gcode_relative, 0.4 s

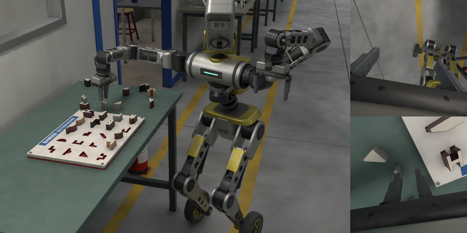R 353 -468 86, 1 -10 -100, 100 7 0, 27. L 302 385 294, 0 0 -100, 0 -100 0, 110. Base. Camera 1714 1011 907, -72 -55 -42, -60 80 -1

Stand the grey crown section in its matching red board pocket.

T1 G91 G1 X-27.7 Y-26.7 Z-11.1 A4.7 B0.2 C-10.3 S26.8
